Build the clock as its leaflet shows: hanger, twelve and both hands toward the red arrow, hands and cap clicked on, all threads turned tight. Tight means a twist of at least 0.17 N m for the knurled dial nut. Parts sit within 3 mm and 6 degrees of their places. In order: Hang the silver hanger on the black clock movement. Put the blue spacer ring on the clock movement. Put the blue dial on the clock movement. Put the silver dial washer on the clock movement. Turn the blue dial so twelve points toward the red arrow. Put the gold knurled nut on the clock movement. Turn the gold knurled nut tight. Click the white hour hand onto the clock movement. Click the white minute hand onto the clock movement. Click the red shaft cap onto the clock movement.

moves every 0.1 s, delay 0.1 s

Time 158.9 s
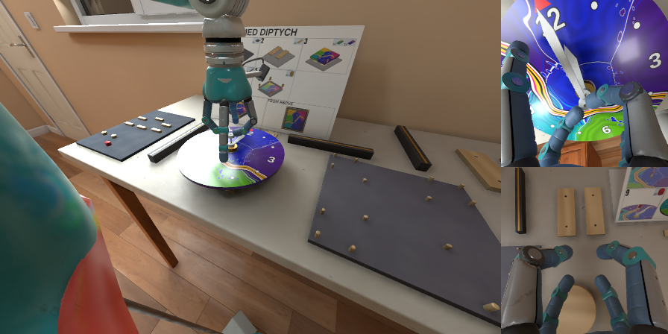C539 R625513278533577555534545417040t500473623i527500623m500527623r473500623e615503184 L490542329500600500600500493008t500511611i578500621m500490611r421500621e421474345 E542539

L500503499
L499503500
L499504500
L500504500
L500503500
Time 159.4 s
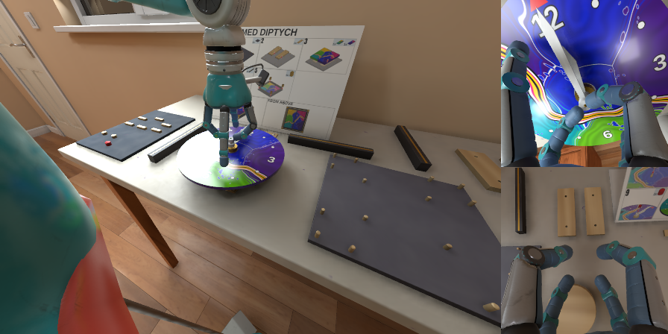C539 R625513278533577555534545417040t500473623i527500623m500527623r473500623e615503184 L490544329500600500600500493008t500511611i578500621m500490611r421500621e421475345 E542539

L499501500
L499499500
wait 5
L500500499t500489491i500500499m500517486
L500501499t500484487m500523478
L499503500t500484486i499500500
L499505500m500524477r501500500
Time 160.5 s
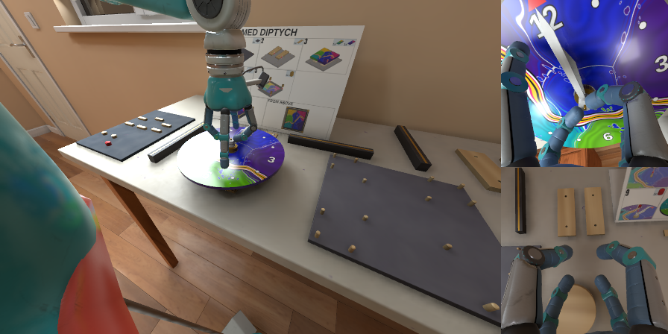C539 R625513278533577555534545417040t500473623i527500623m500527623r473500623e615503184 L490545329500600500600500493008t500511611i577500621m500489611r421500621e421476345 E542539

L499507500i499500501
L499509500t500485487i499500501m500524478r501500500
Lr502500501
L499508500
hold
